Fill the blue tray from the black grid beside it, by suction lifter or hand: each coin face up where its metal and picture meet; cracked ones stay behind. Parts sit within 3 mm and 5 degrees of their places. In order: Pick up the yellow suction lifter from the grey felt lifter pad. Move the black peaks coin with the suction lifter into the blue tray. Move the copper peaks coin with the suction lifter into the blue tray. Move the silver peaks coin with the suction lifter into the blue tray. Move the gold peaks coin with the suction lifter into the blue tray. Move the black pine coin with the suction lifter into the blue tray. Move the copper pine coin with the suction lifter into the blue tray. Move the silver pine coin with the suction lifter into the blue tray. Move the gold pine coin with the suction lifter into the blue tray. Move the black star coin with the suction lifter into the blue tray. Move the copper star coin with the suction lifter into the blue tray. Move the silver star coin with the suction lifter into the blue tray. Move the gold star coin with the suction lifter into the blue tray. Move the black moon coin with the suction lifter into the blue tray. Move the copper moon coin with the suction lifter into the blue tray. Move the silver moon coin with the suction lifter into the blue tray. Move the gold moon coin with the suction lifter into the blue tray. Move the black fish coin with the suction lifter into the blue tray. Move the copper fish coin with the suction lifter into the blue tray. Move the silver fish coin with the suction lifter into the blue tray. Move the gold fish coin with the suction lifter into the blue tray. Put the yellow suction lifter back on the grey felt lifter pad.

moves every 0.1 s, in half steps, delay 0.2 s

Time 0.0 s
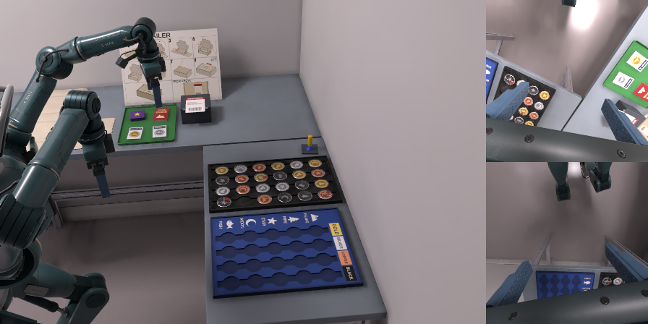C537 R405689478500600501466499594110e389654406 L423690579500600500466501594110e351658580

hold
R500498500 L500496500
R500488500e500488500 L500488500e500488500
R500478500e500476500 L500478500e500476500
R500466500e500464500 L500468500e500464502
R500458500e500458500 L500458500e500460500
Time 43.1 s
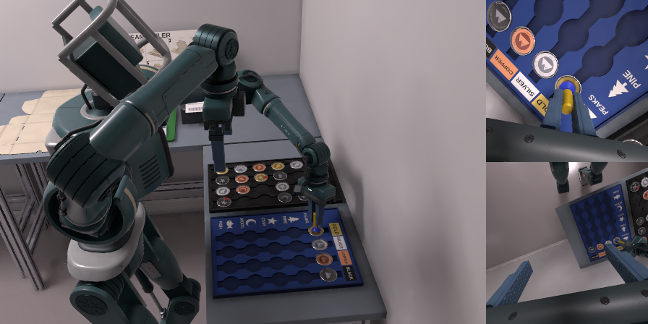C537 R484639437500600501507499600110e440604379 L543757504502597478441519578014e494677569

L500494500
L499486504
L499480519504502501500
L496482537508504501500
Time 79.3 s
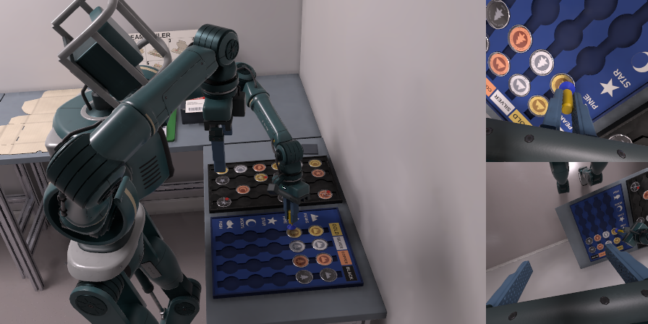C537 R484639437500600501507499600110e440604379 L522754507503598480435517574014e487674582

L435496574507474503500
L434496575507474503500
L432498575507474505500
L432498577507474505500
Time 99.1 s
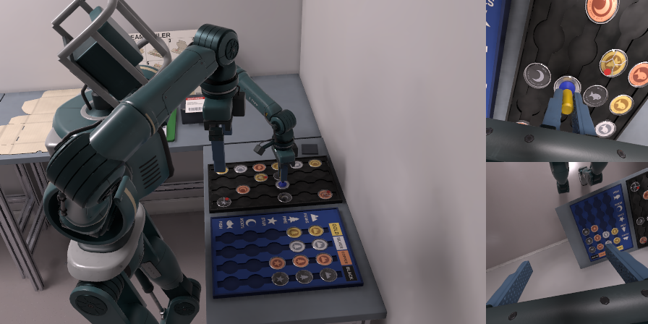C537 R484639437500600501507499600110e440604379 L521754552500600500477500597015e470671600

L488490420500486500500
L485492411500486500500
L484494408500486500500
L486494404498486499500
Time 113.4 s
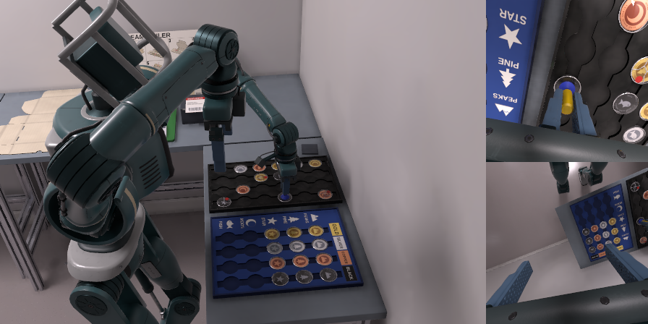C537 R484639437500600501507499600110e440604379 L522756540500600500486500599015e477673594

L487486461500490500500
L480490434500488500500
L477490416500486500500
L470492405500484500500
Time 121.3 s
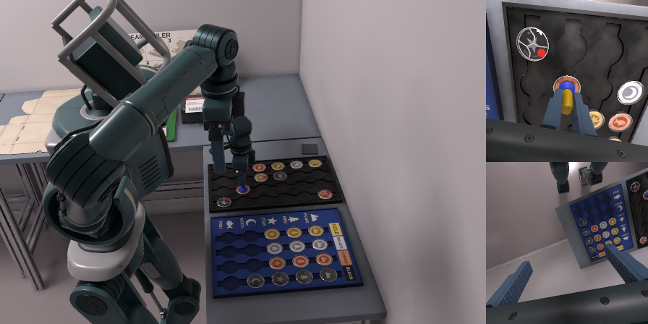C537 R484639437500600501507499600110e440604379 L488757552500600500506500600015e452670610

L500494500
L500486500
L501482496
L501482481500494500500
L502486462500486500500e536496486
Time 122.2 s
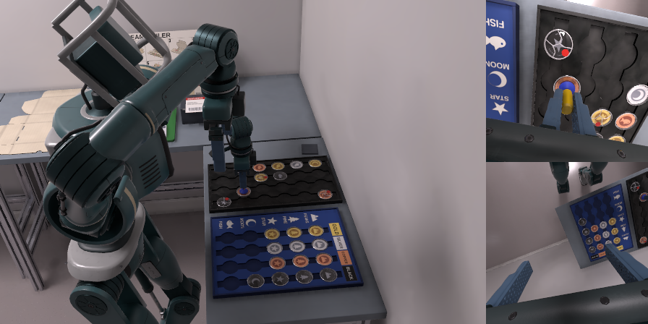C537 R484639437500600501507499600110e440604379 L489753540500600500494500600015e463670605

L509496400498478499500
L509496400498478499500e580516421
L509496400498478499500
L509496400498478499500
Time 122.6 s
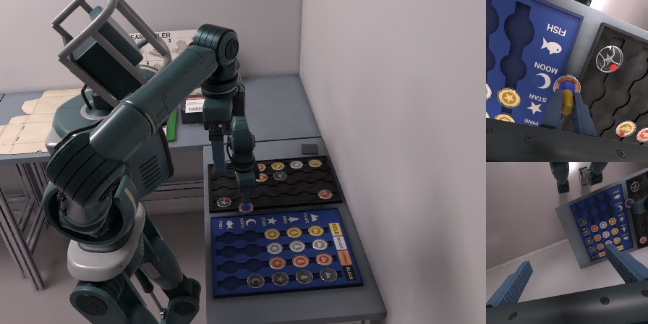C537 R484639437500600501507499600110e440604379 L491751519500600500478500598015e481674590

L509498400500478500500
L509500400500478500500
L509502400498478499500
L509502400498478499500
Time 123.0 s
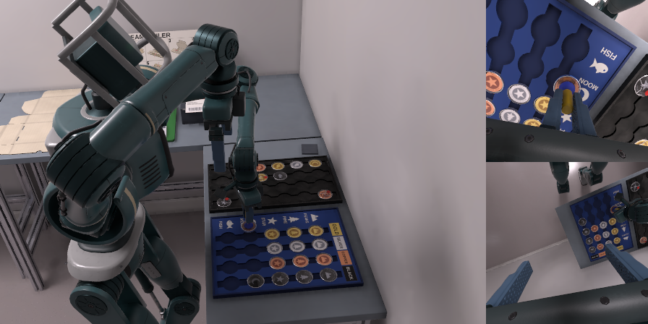C537 R484639437500600501507499600110e440604379 L493751495500600501461499592015e493678571

L509504405498478499500
L509504411498478499500
L506506429498480499500
L502506449498482499500
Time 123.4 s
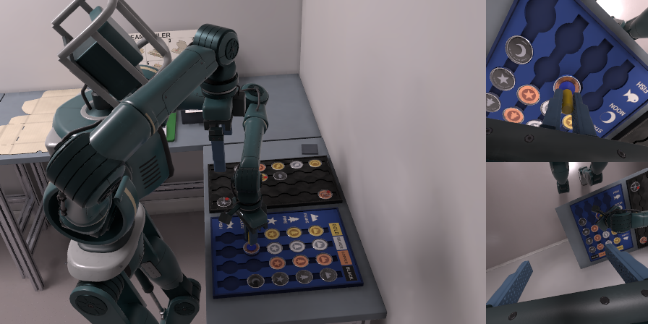C537 R484639437500600501507499600110e440604379 L495752478500600500448500585015e499682552

L501504475
L501502492500496500500
hold
hold
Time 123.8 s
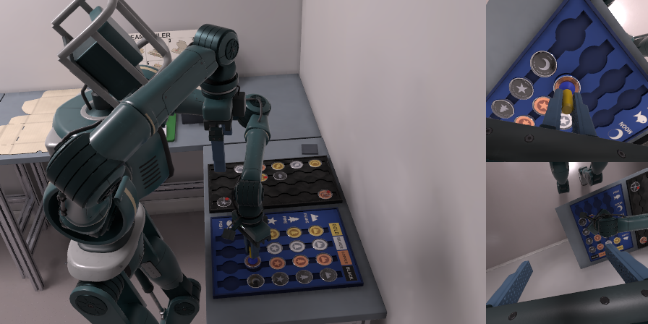C537 R484639437500600501507499600110e440604379 L495753471500600500441500581015e499684545

L501508503
L503516503
L504518501
L502516501
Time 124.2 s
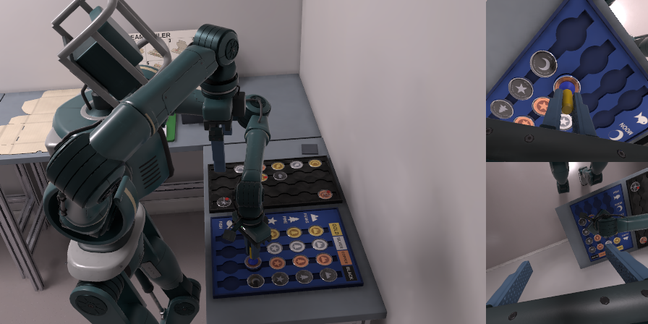C537 R484639437500600501507499600110e440604379 L495755471500600500441500580015e499685545

L500514500
L500510500498500499500
L499504502490500498500
L498502506477500498500
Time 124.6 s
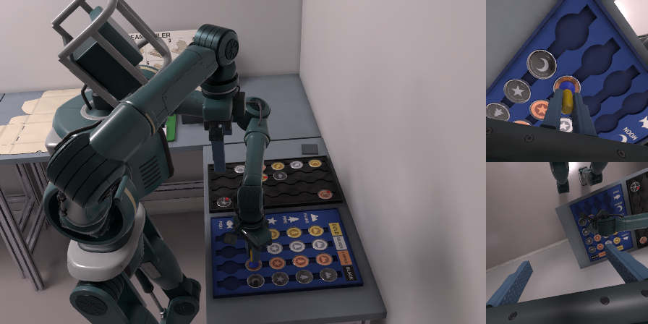C537 R484639437500600501507499600110e440604379 L496757471500600500441500580015e499686545

L498502510471500497500
L498502510470500499500
L500504506481502499500
hold
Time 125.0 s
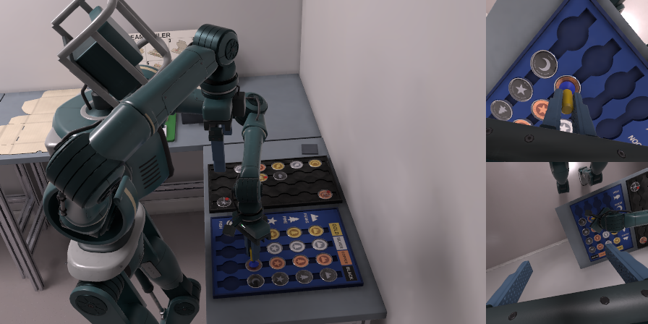C537 R484639437500600501507499600110e440604379 L495757472502598481441516579015e496688557

L500504500500500500500
hold
L499502502
L499494502
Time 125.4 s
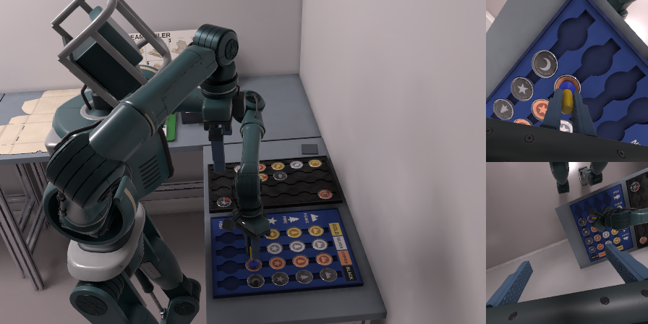C537 R484639437500600501507499600110e440604379 L495757473502598478441519579015e495688559

L499488504
L499484519500504500500
L497488540503508499500
L494492566504512500500e489472551
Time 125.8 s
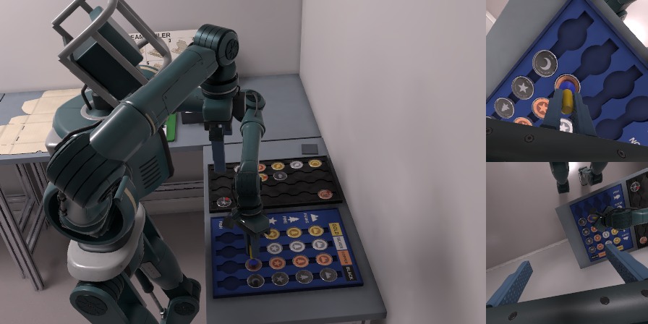C537 R484639437500600501507499600110e440604379 L495755474502598478442519579015e495687561

L493494585507514498500e480470567
L493494596507514498500
L491496601506514500500
L490496603506514500500
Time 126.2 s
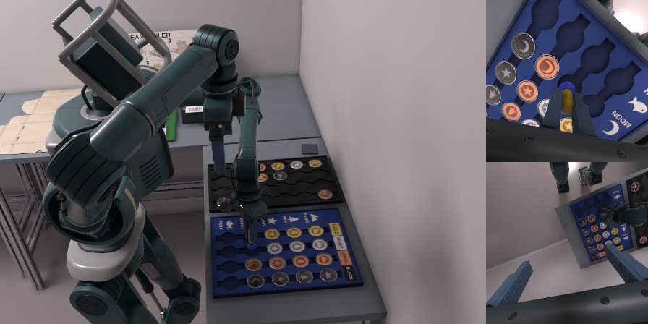C537 R484639437500600501507499600110e440604379 L494753494501598482451516586015e490682574

L489496605509512499500
L490498603509512499500
L491498601506514500500
L492500604506514500500
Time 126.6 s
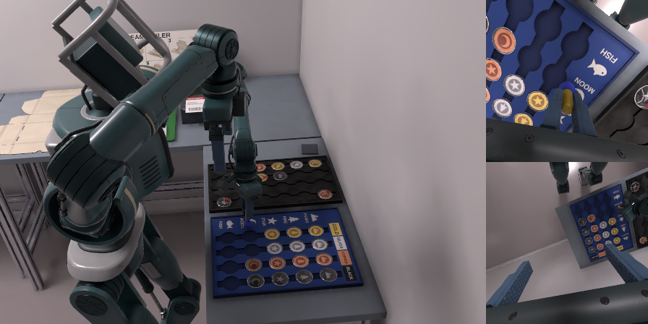C537 R484639437500600501507499600110e440604379 L492752513500599486458513590015e479677592

L492500604507514498500
L492500604507512498500
L490500603506512500500
L490500603508514501500
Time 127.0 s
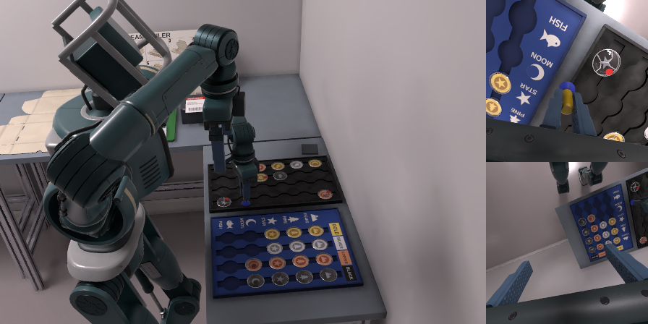C537 R484639437500600501507499600110e440604379 L490752535500599490468510594015e461672605

L492502604509514499500
L490502603507514498500
L490502603506514500500
L491504600506514500500
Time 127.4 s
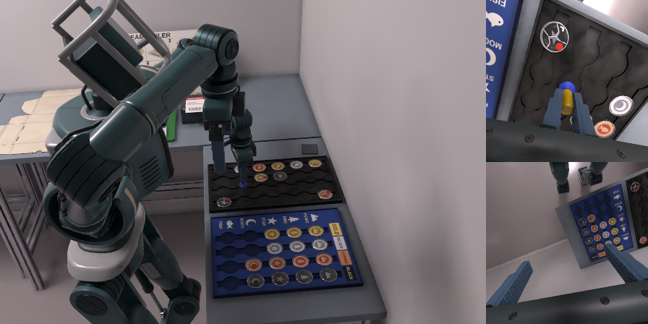C537 R484639437500600501507499600110e440604379 L488752557500600495477505597015e443668613

L492504591506512500500
L495506575507512498500
L496506554507510498500
L497504529504506500500
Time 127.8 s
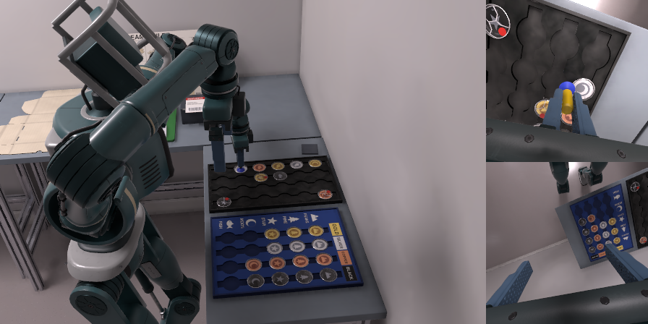C537 R484639437500600501507499600110e440604379 L486753576500600499486501599015e430665615

hold
L502500501
hold
L501502498
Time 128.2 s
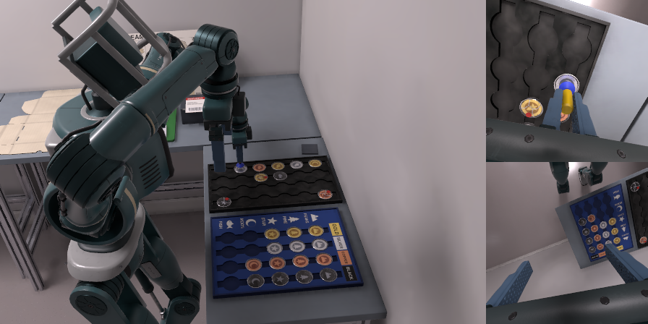C537 R484639437500600501507499600110e440604379 L486754580500600500489500599015e429664615

L501510498
L503520499
L502520501
L500514500
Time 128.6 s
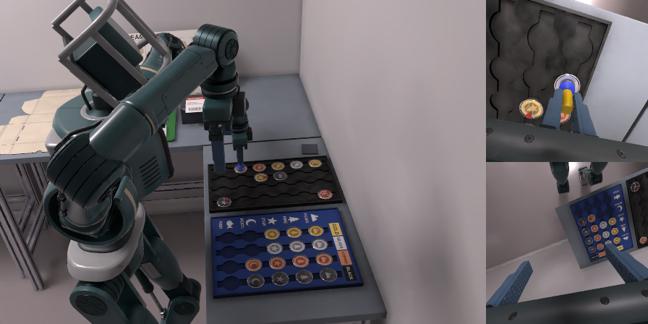C537 R484639437500600501507499600110e440604379 L486757580500600500489500599015e430665615

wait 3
L500502500
L500500500
L500496500
L500494500
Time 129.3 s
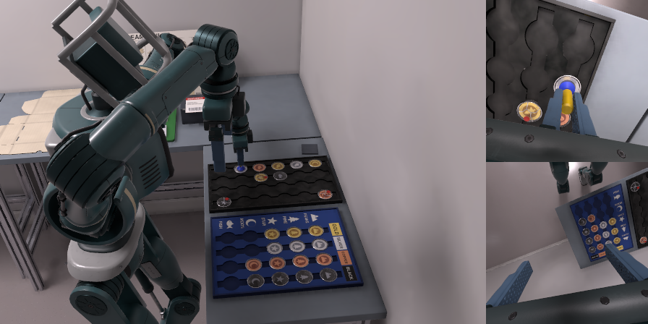C537 R484639437500600501507499600110e440604379 L486757580500600501489499599015e431665615

L500486500
L500482496
L501482481500496500500
L503488460500490500500
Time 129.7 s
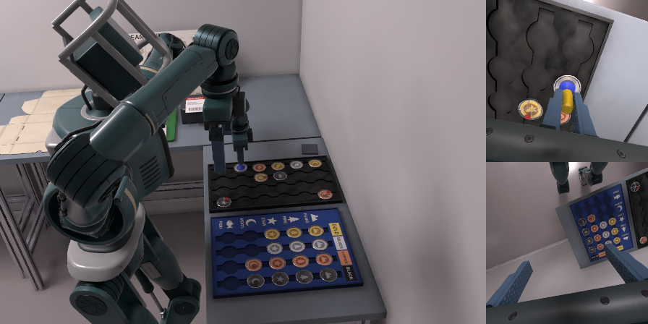C537 R484639437500600501507499600110e440604379 L486755580500600500489500599015e430665615

L506490436500488500500
L507492417500486500500
L509492405498486499500e576514487
L509494399498486499500e588510478
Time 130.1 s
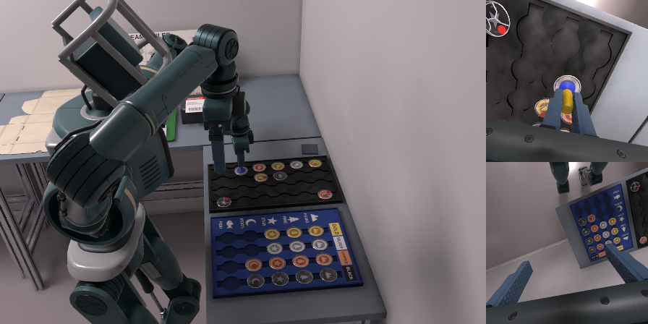C537 R484639437500600501507499600110e440604379 L487752567500600501481499598015e437667614

L510494397498486499500
L507496398498484499500
L507496398498484499500
L510496397498484499500
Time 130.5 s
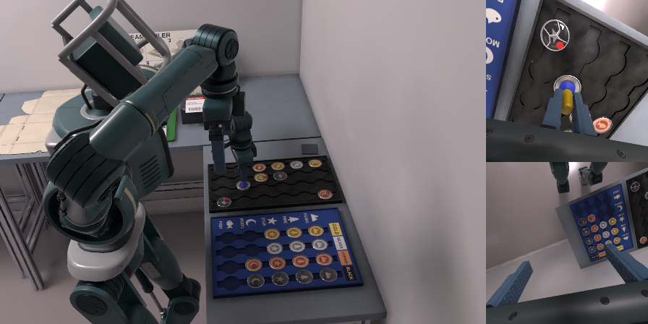C537 R484639437500600501507499600110e440604379 L489751546500600500470500596015e456669608

L508498396500484500500
L510500397500486500500e591520426
L508500396498486499500e583518418
L509500399498484499500e574516413
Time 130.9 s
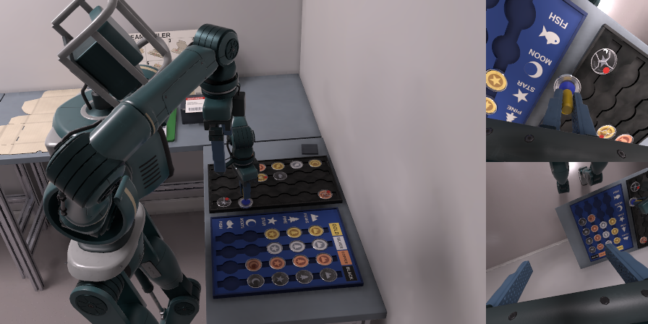C537 R484639437500600501507499600110e440604379 L491751524500600501460499592015e477674594

L507500398498484499500e564520411
L507500398498486499500
L508504402497486501500
L508506409498486499500
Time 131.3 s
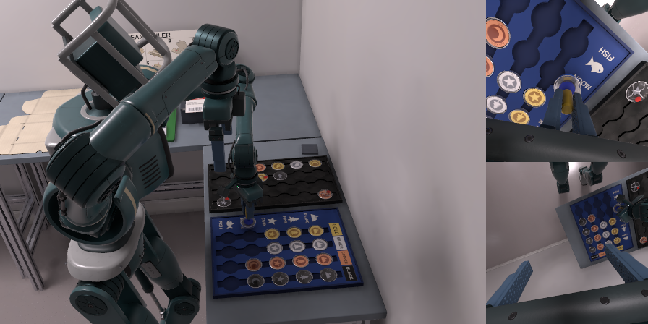C537 R484639437500600501507499600110e440604379 L493751502500600500450500587015e491679575

L507506428500486500500
L503506448500488500500
L502504473
hold
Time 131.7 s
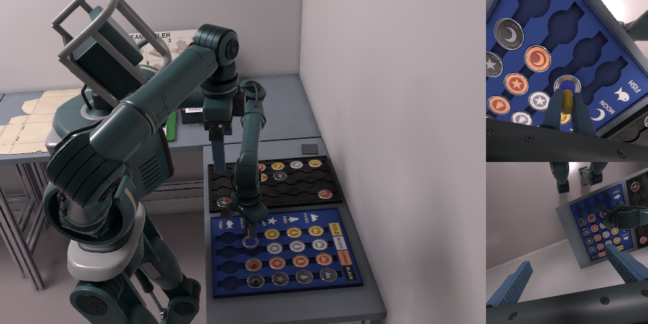C537 R484639437500600501507499600110e440604379 L494753486500600501442499581015e497682560

hold
L500500500
hold
L502508501
L504516501
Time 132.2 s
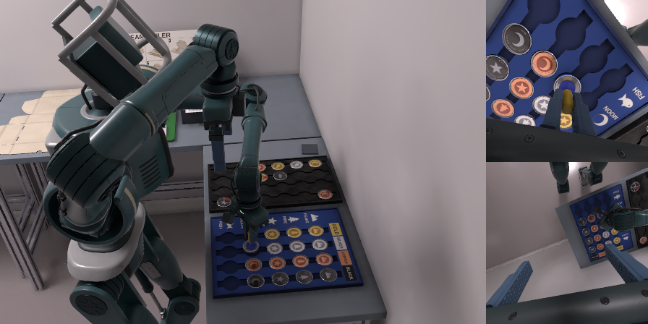C537 R484639437500600501507499600110e440604379 L494753485500600500441500581015e497683559

L504518501
L502516501
L500514500
L498512499498500499500
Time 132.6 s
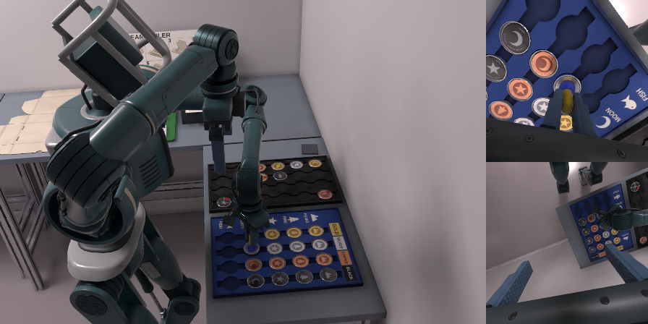C537 R484639437500600501507499600110e440604379 L495756485500600500441500581015e496684559

L499504502487500499500
L500502506477500498500
L498502510471500497500
L498502510470500499500
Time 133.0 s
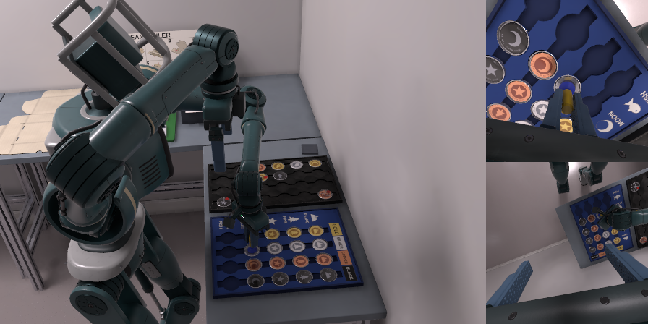C537 R484639437500600501507499600110e440604379 L495757485501600492441507581015e494685564

L499502508480500501500
hold
hold
hold
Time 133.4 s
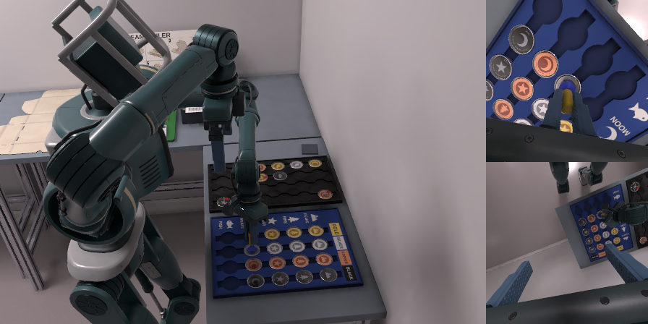C537 R484639437500600501507499600110e440604379 L495757487502597477441519579015e490686573

L500494500
L501486503
L511484517503502499500
L522488538504504500500
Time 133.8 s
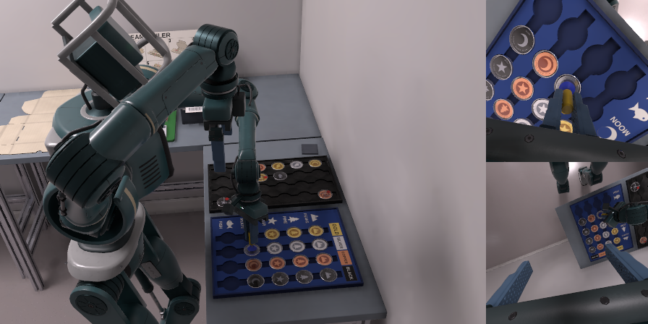C537 R484639437500600501507499600110e440604379 L495756487501597478441519579015e490686573

L534492561504506500500
L545494578504508500500
L551494589506508500500
L554494594506508500500
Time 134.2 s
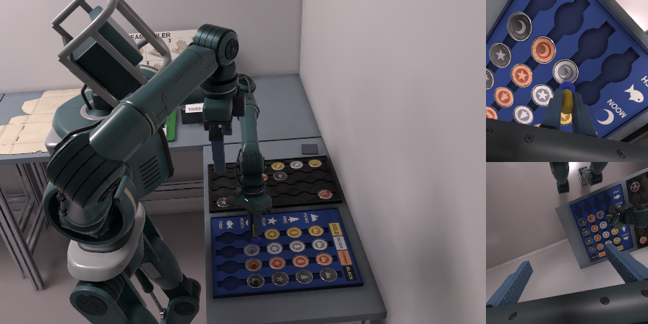C537 R484639437500600501507499600110e440604379 L500754496501598480444517581015e486681581

L555496596507508498500
L557496597507508498500
L556496594506508500500e475476531
L556498594506508500500
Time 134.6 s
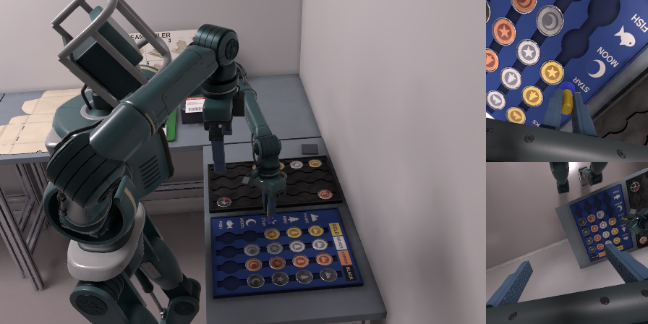C537 R484639437500600501507499600110e440604379 L512753516501599484449514585015e479677591

L555498596507508498500
L553498596506508500500
L556498594506508500500
L558500595507508498500
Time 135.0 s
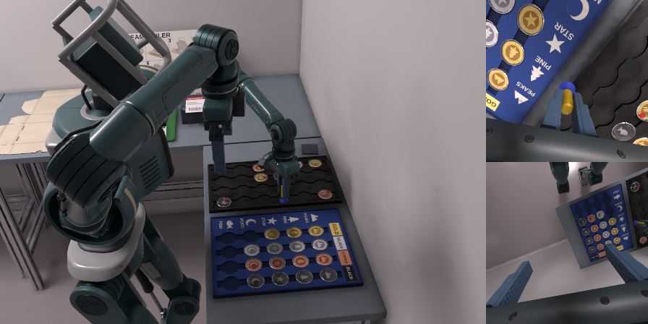C537 R484639437500600501507499600110e440604379 L523752536500599488454511588015e474673596

L556500594507508498500
L556500594506508500500
L556502594506508500500
L556504594507508498500
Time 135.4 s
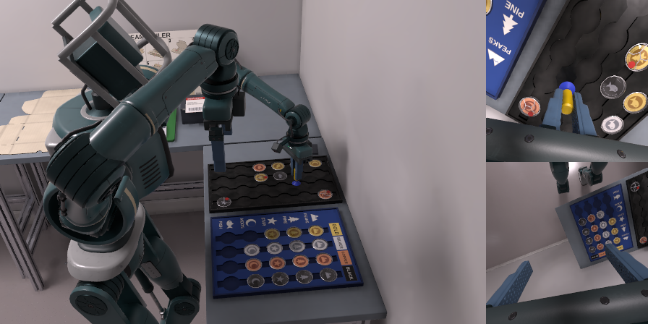C537 R484639437500600501507499600110e440604379 L535752557500600492459507591015e474673597

L553504591507508498500
L550504586507508498500
L540506567506508500500
L529506548506506500500
